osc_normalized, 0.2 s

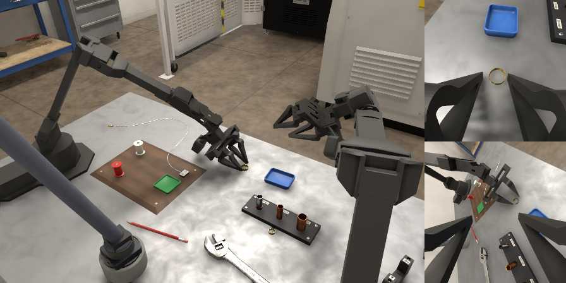R 450 -103 185, -29 76 -59, 71 -23 -66, 66. L 436 29 11, 19 -64 -75, -96 -29 0, 35. Camera -173 -497 679, 55 59 -58, 71 -71 -5

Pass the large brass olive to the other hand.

[0.000, 0.000, 0.000, 0.000, 0.000, 0.000, -1.00, 0.000, 0.000, 0.000, 0.008, 0.007, 0.010, -0.07]
